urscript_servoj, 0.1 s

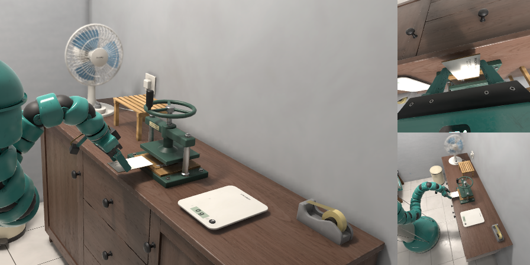R joints -41 15 -30 32 -95 -35 -12, 552 88 801, 56 0 -83, 0 100 0, 75. Torso joints 434. Camera -41 -1012 1375, 59 73 -35, 79 -61 8
servoj([-0.7092, 0.2559, -0.5292, 0.5631, -1.6517, -0.6195, -0.2058])
rq_move(81)
set_torso([0.434])

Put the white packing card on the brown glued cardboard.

servoj([-0.7089, 0.2566, -0.5230, 0.5634, -1.6439, -0.6241, -0.2092])
rq_move(104)
